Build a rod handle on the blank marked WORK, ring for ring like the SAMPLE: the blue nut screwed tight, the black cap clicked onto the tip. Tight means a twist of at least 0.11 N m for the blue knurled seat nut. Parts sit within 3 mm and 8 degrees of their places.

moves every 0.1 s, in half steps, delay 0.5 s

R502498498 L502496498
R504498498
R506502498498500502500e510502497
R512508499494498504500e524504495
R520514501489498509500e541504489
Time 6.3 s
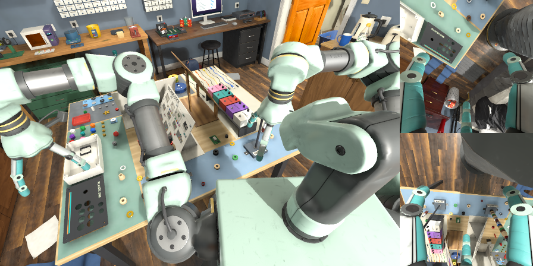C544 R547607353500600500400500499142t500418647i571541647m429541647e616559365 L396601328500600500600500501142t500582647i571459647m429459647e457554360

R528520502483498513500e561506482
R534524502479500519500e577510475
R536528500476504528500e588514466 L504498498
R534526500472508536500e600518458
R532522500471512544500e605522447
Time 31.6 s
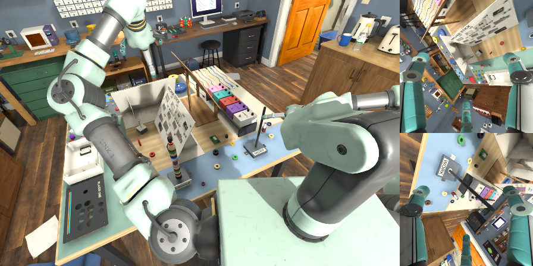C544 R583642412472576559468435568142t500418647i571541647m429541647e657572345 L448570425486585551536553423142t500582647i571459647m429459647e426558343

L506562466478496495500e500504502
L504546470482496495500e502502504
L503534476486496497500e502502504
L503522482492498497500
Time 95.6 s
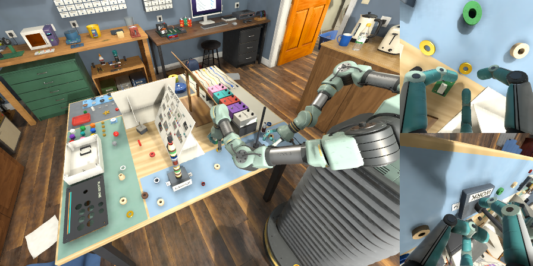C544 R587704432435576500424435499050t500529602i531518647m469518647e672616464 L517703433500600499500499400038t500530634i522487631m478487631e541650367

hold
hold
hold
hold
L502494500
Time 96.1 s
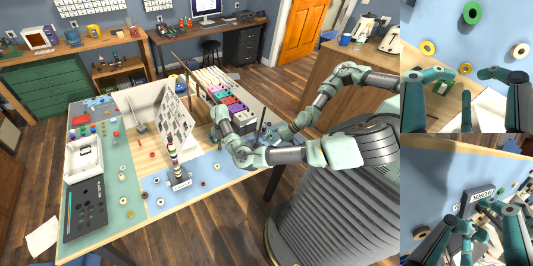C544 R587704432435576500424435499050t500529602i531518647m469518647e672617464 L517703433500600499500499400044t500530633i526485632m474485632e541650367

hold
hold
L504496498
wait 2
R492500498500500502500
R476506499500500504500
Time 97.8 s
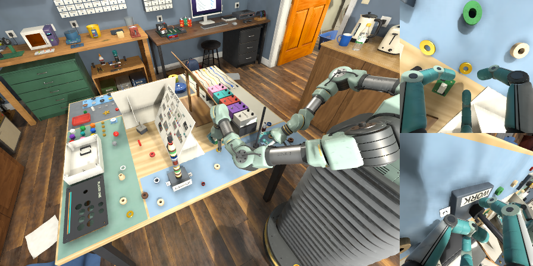C544 R578707432432574500426432499050t500529602i531518647m469518647e666621460 L517703433500600499500499400044t500530633i526485632m474485632e541650367

hold
Ri495497501m505497501
Ri496498501m504498501
Ri496498501m504497501
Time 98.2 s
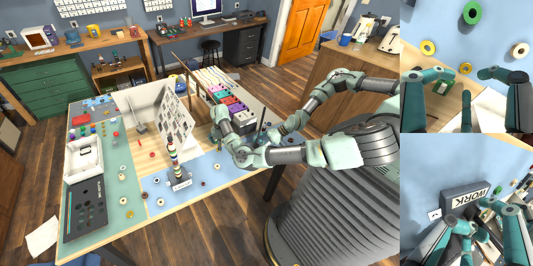C544 R573708432432573500427432499050t500529602i531518647m469518647e663622458 L517703433500600499500499400044t500530633i526485632m474485632e541650367

Ri495497500m505497500
Ri494497500m506496500
Ri494497499m506496499
Ri494496499m507496499
Ri493496499m507496498
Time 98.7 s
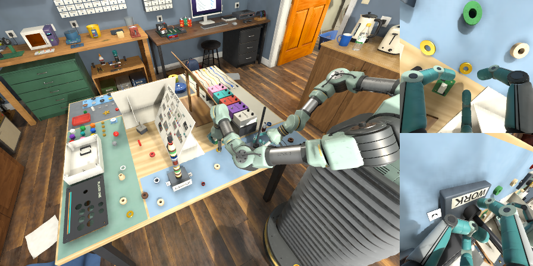C544 R573707432432573500427432499045t500529602i528516648m473516648e663622458 L517703433500600499500499400044t500530633i526485632m474485632e541650367

hold
Ri493498498
Rm507498498
hold
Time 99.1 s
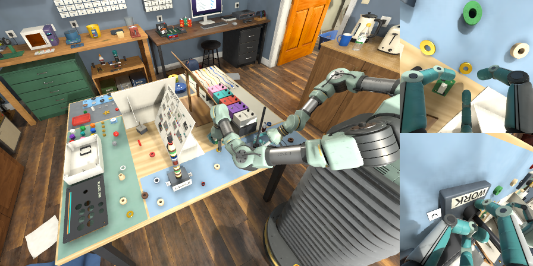C544 R573707432432573500427432499037t500529602i523512648m478512648e663622458 L517703433500600499500499400044t500530633i526485632m474485632e541650367

hold
R504484500
R504470500500500502500e494472504
R502458500500500508500e507478510
R504454498499500516500e527502514
R504448498499500524500e551528519
R504440498500500532500
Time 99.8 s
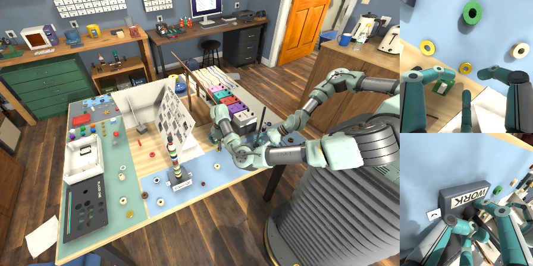C544 R573707432432573500427432499037t500529602i523512649m478512648e663621458 L517703433500600499500499400044t500530633i526485632m474485632e541650367

R502430498500500538500
R502422498501500542500
R502418498499500544500
R502416500499500546500
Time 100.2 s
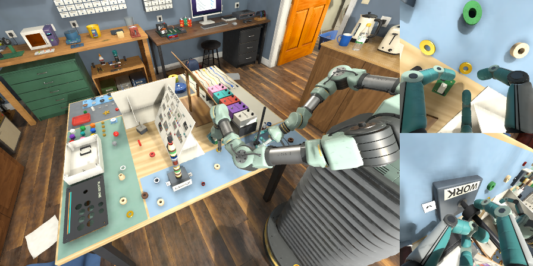C544 R573701432428569500431428499037t500529602i523512648m478511648e665619460 L517703433500600500500500400044t500530633i526485632m474485632e541650367

R502418500499500548500e569570490
R502418500501500546500e561572482
R502422498501500544500e551568477
R502428498500500540500
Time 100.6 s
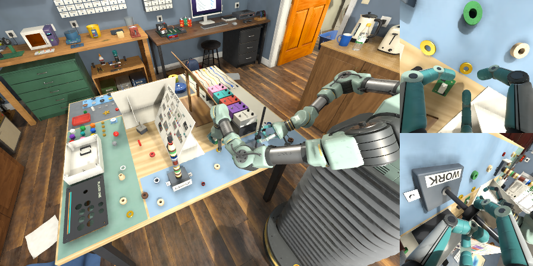C544 R572687432413550500450413499036t500529602i522512648m478511648e680630463 L517703433500600499500499400044t500530633i526485632m474485632e541650367

R502436498500500534500
R504444500500500526500
R504452498501500518500
R504460498
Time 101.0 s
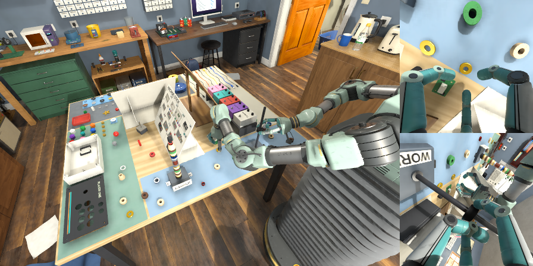C544 R572673432403525500475403500036t500529602i522511648m478511648e691642461 L517703433500600499500499400044t500530633i526485632m474485632e541650367

R504468498
R504476498
hold
hold
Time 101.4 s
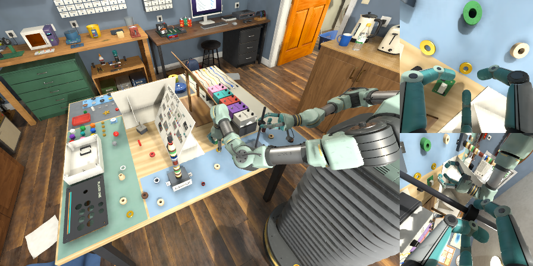C544 R572663432400509500491400500036t500529602i522511648m478510648e695649458 L517703433500600499500499400044t500530633i526485632m474485632e541650367

R504494498
hold
hold
hold
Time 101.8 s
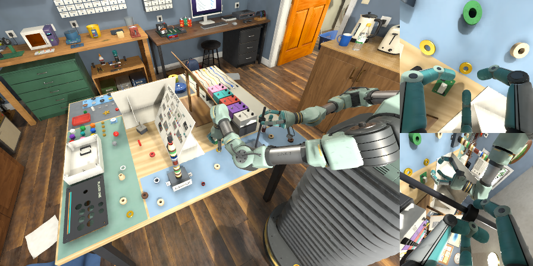C544 R571659432400507500493400499036t500529602i522511648m478510648e695647458 L517703433500600499500499400044t500530633i526485632m474485632e541650367

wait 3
L504514502
L504534502
L506548504
L506548502502498502500
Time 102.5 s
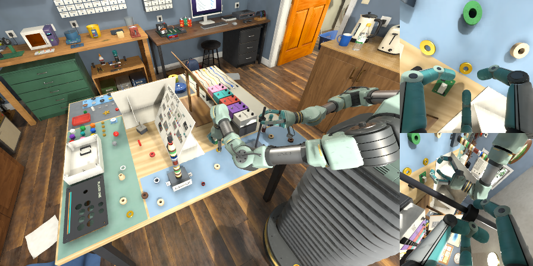C544 R571659432400507500493400499036t500529602i522511648m478510648e695647458 L517703433500600499500499400044t500530633i526485632m474485632e541650367

L504538500
L504526498
L502512498500500500500
L504504498
